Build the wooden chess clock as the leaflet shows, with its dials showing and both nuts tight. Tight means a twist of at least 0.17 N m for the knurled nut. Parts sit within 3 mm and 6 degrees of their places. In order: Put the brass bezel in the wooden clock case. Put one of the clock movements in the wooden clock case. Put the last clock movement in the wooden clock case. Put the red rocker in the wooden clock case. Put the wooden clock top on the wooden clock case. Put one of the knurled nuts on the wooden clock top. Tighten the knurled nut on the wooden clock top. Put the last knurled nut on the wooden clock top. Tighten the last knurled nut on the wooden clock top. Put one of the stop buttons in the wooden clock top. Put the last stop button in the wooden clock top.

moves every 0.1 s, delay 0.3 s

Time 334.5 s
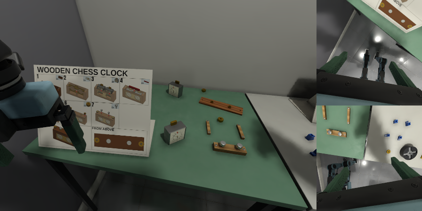C537 R611546305500600501598499520110e633502232 L449557285500600500598500520110e384537261 E488537

hold
R500498500 L500498500
R500493500e504501502 L500493500e501494499
R500486499e507498503 L500486500e501486498
R500481500501500500500e506491502 L500480500501500500500e501480497
R500476500e504486502 L500476499e502477497
R500471499e502483502 L500471499e503475498
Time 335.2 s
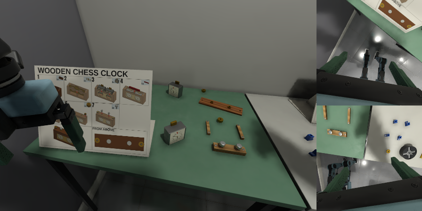C537 R611546305500600501598499520110e634504232 L449556286500600500598500520110e384537262 E488537

R500474499e502483502 L500474500e503476498
R500478500e502483501 L500477500e502477497
R501481500e502482500 L500481500e501479496
R500480500e502481499 L500480500501500500500e501479496
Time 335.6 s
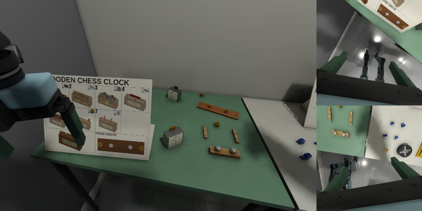C537 R610544308500600502598499520110e635508236 L448554288500600501598500520110e384537263 E488537

R500479500501500500500e502480499 L500479500e502479496
R500477499e502479499 L500476499e502477495
R500478499e501478499 L500478499e502477495
R500479500e501478499 L500479500e503478494
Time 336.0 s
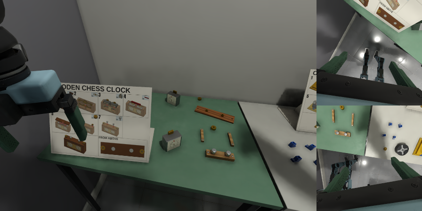C537 R610545311500600502598499520110e635510240 L447555291500600501598500520110e384537265 E488537

R500479500e501477499 L500479500e503479494
R500479500e500476499 L500479500e504478493
R500481500e500476499 L500481500e504480492
R500485501e500476499 L500486500e504482491
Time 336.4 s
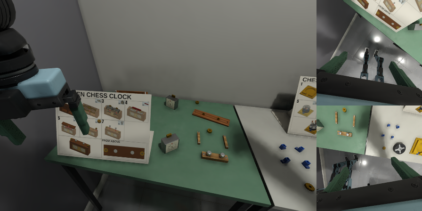C537 R609546316500600503598499520110e635512245 L446557296500600501598500520110e384539268 E488537

R500490502499500500500e499477500 L500490501499500500500e503484489
R500498502e499488503 L499499502e502493494
R500502502499500500500e500498503 L499503502499500500500
hold
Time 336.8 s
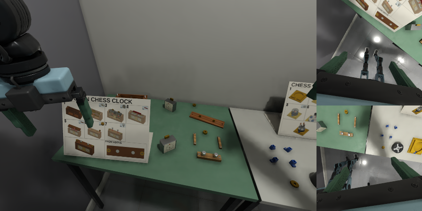C537 R607550324500600502598499520110e633513252 L445560304500600501598500520110e384541272 E488537

R500497500
hold
hold
B501500498
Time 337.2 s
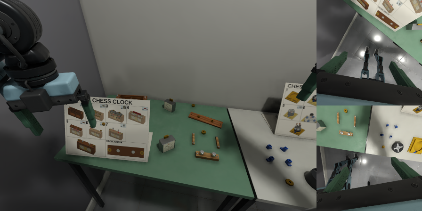C537 R607553327500600501598500520110e632512255 L444563307500600500598500520110e384542273 E488537

B502500491
B504499482
B506499473
B508499464
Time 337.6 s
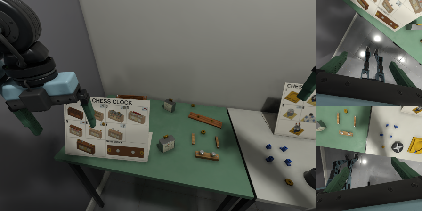C537 R607552327500600501598499520110e632512256 L444563307500600500598500520110e383542272 E488537

B510498456
B512497448
B514497442
B515497436
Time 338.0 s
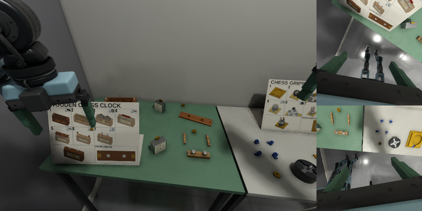C537 R607552327500600501598499520110e632512257 L444563307500600500598500520110e383542270 E488537

B516497431
B517497426
B518496422
B519496420
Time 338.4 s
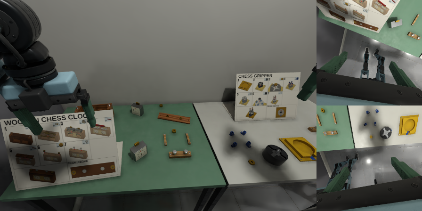C537 R607552327500600501598500520110e631512258 L444563307500600500598500520110e382542269 E488537

B519496419
B519496419
B519496418
B518496420
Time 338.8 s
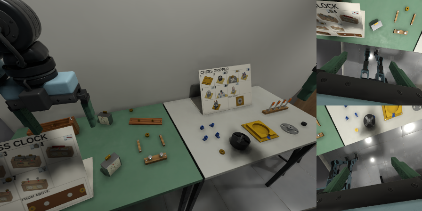C537 R607552327500600501598500520110e631512258 L444563307500600500598500520110e382542268 E488537

L501500500 B517496424
B517496427
B516497431
B515497437
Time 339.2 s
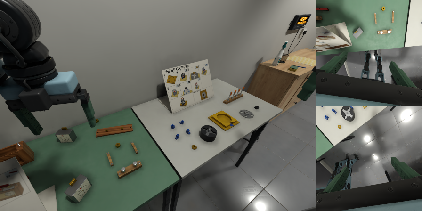C537 R607552327500600501598500520110e631512258 L444563307500600500598500520110e382542268 E488537

B513497443
B512498450
B510498458
B508498466
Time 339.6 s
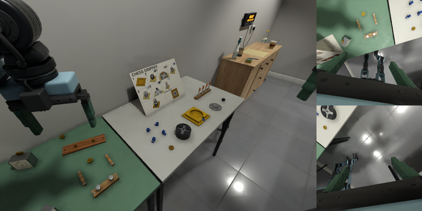C537 R607552327500600501598500520110e632512257 L444563307500600500598500520110e383542269 E488537

B506499474
B503500483
hold
hold
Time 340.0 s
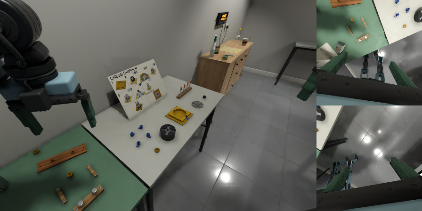C537 R607552327500600501598500520110e632512256 L444563307500600500598500520110e383542271 E488537

hold
hold
hold
E504500
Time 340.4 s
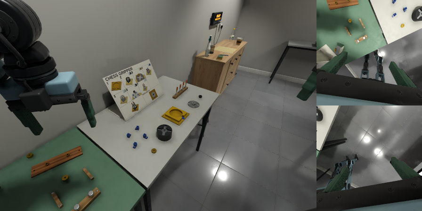C537 R607552327500600501598499520110e632512255 L444563307500600500598500520110e384542273 E488537

E521501
E548502
E580503
E610504
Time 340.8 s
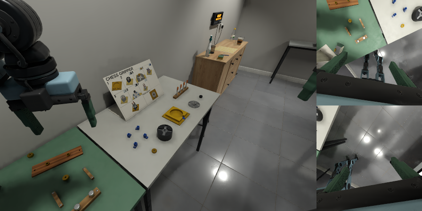C537 R608552326500600501598499519110e633512254 L445563308500600500598500519110e384542274 E489537

E633504
E650505
E656505
E654505
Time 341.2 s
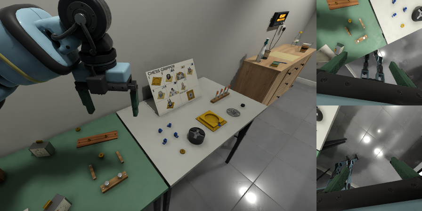C538 R635552283501600501599499484110e633511206 L476563321500600500599500484110e407541310 E509538

E641505
E619504
E590503
E556502
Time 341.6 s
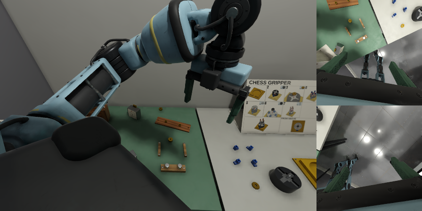C539 R639551187501600500568499427110e591511127 L538562315500600500568500426110e477541349 E547539

hold
hold
hold
hold
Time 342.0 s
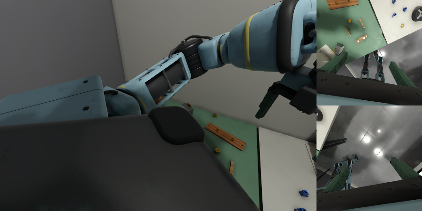C540 R614551137501600500536499407110e547511100 L568562294500600500535500407110e524541348 E569540

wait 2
L495503508500494500460e490496508
L490507518500487500460e477492517
L484511530500479500460e463488525
L479514538500473500464e453485527
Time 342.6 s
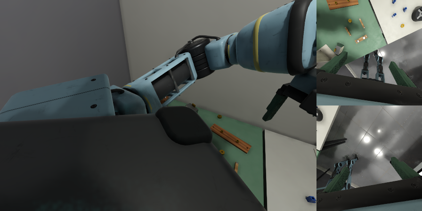C540 R612551135501600500534499406110e545511099 L569562293500600500533500406110e526541348 E570540

L477517543500469500500e447488527
L477516544500468500500e450497522
L476518544499468500500e453508518
L476517543500468500500
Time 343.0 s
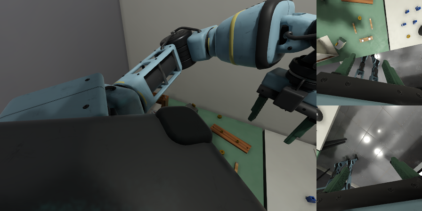C540 R612551135501600500534500406110e545511099 L563567305500600500560500420063e512536357 E570540

L475519544500468500500
L475519543500468500500
L475518542500468500500
L474518542501467500500
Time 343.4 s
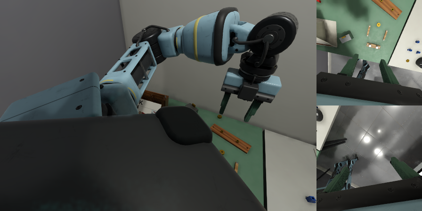C540 R612551135501600500534500406110e545511099 L553574324500600500590500457056e490538366 E570540

L472519542501467500500
L472519541500468500500
L471519541500468500500
L470519540500468501500
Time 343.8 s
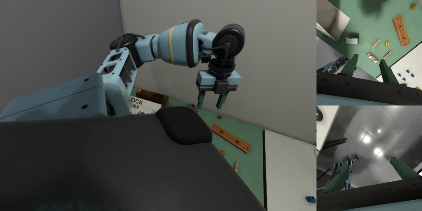C540 R612551135501600500534500406110e545511099 L542582343500600500600500506056e470544369 E570540

L469519538500468501500
L469519537501468500500
L467520537501467500500
L466520536500467500500
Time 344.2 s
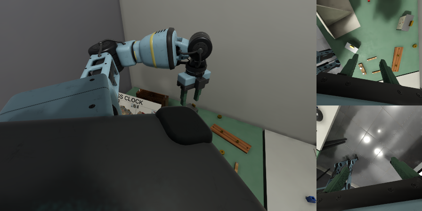C540 R612551135501600500534500406110e545511099 L529591361500600499585500552056e453547367 E570540

L465520534500468500500e473505489
L464520533501468500500
L463520532501468500500
L461520531500468500500
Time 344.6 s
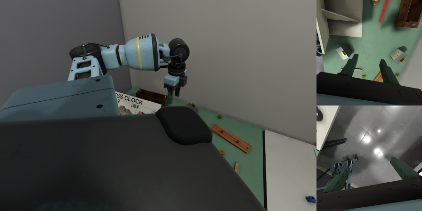C540 R612551135501600500534500406110e545511099 L515599377500600499550501587056e439548362 E570540

L461520529500468500500
L459521528500467500500
L459521526501468500500e485503490
L458520524501468500500e486504490
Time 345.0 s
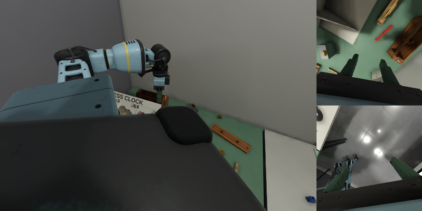C540 R612551135501600500534500406110e545511099 L499608391500600500504500600056e429550357 E570540

L457521523500467500500e488502491
L457521521500468500500e491501493
L457522519501468500500e492502494
L460522516500471501500e494503495
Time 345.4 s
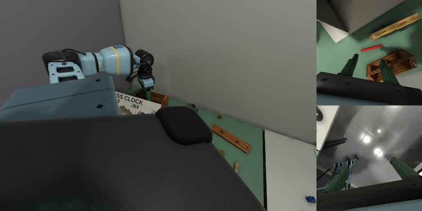C540 R612551135501600500534499406110e545511099 L481617403500600500455500589056e423550353 E570540

L469518512500480500500
L480515507501491500500
L490509503
L497503500
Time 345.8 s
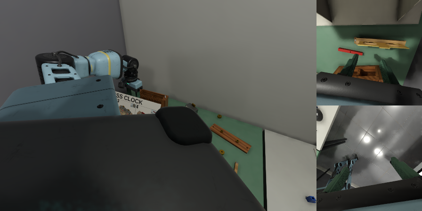C540 R612551135501600500534500406110e545511099 L462627411500600499419500559056e419551350 E570540

L500500500500500500500
hold
hold
L492504498500499500500
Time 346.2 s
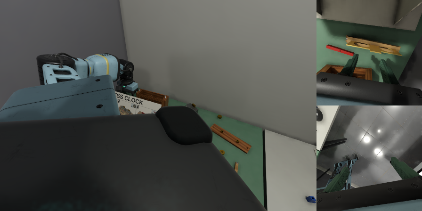C540 R612551135501600500534499406110e545511099 L457631413500600500415500552056e419552350 E570540

L484508497500498500500
L487509498500498500500
L495508499
L501510500
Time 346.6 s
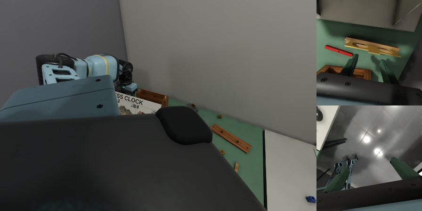C540 R612551135501600500534499406110e545511099 L455632413500600500414500551056e418552350 E570540

L501511500
L500507501
L499502500
hold
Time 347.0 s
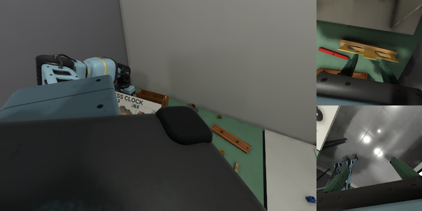C540 R612551135501600500534499406110e545511099 L453637412500600500413500550056e418552349 E570540

hold
L500500500501500500460
L500500500501500500460
L500500500500500500460
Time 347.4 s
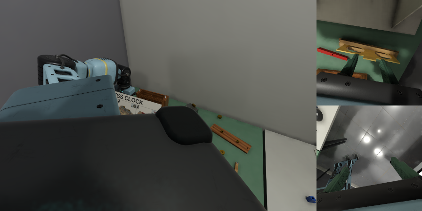C540 R612551135501600500534499406110e545511099 L452638412500600500413500550056e419552350 E570540

L500500500500500500460
hold
hold
L500499500
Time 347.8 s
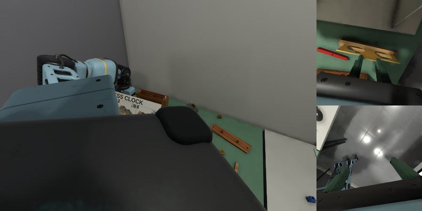C540 R612551135501600500534499406110e545511099 L452638412500600500413500550032e418552350 E570540

L500491500e498502499
L502481501e496500497
L508471504500499500500e499495499
L515464508500498500500e505495505
L523464513499497500500e513497511
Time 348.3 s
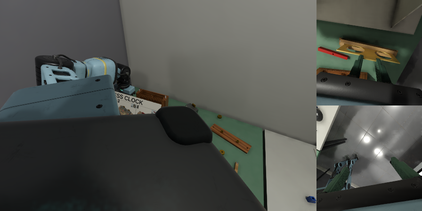C540 R612551135501600500534499406110e545511099 L452635412500600501413500550032e418552349 E570540

L530467518500496500500e520497516
L534470520500497500500e526498519
L535472520500497500500
L537474521500497500500
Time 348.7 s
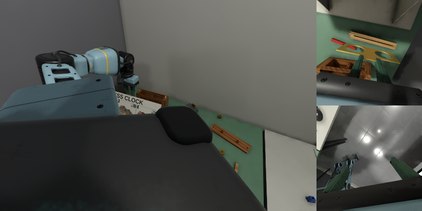C540 R612551135501600500534499406110e545511099 L460620417500600500412500547032e420551351 E570540

L537477521500497500500
L537482522500497500500
L535487521501497500500
L527496516501498501500
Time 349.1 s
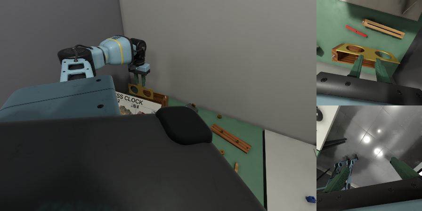C540 R612551135501600500534499406110e545511099 L476609426500600500410500543032e432549359 E570540

L517505510
L507505504500499500500
L502502501
hold
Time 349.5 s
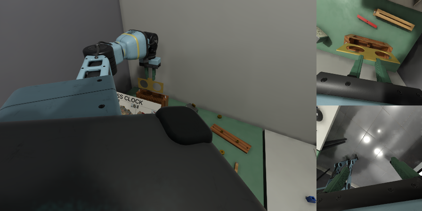C540 R612551135501600500534499406110e545511099 L489605433499600500408499539032e449549366 E570540

hold
L498505497500501500500
L496510495500502500500
L495512494500502500500
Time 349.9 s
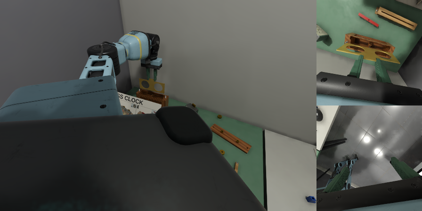C540 R612551135501600500534499406110e545511099 L490606434500600500408500539032e452549367 E570540

L496512495500502499500
L498513497
L499513499
L500514499
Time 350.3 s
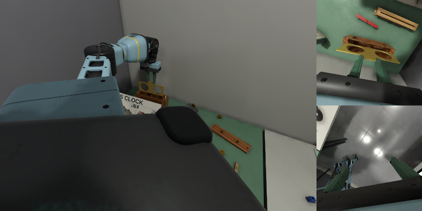C540 R612551135501600500534499406110e545511099 L489611432500600500409500541032e449550366 E570540

L500516500
L500523500
L500531500
L500535500
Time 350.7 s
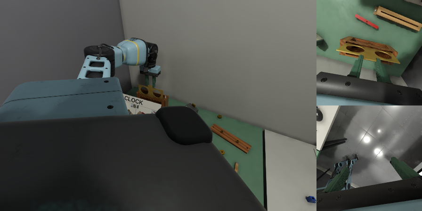C540 R612551135501600500534499406110e545511099 L488617431500600500409500541032e448550366 E570540

L500533499
L500524500
L500515500
L499507500
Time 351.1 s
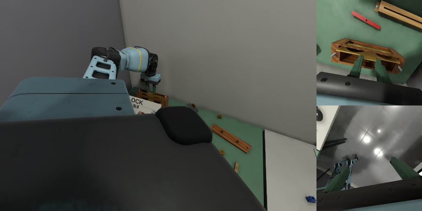C540 R612551135501600500534499406110e545511099 L488631431500600500409500541032e452552366 E570540

L500502500
hold
hold
L500500500
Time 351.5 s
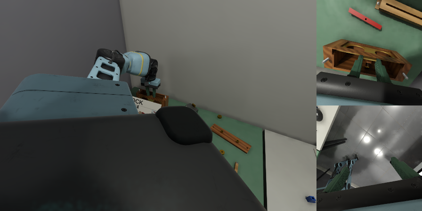C540 R612551135501600500534500406110e545511099 L488636431501600500409500541032e454554367 E570540

hold
hold
hold
L500500500500500500515
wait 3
L500497500
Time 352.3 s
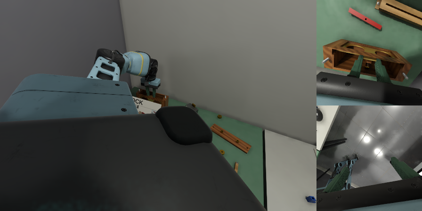C540 R612551135501600500534499406110e545511099 L488636431501600500409500541032e454554367 E570540

L500490500500501500500
L503484494500505500500
L509483482500515501500
L517485472500524500500
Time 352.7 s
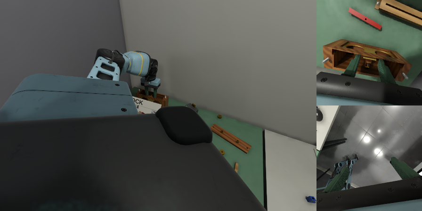C540 R612551135501600500534499406110e545511099 L488636431500600500409500542047e454554367 E570540

L523488464500529500500
L527491460500532500500
L529493459500534500500
L528495459500533500500
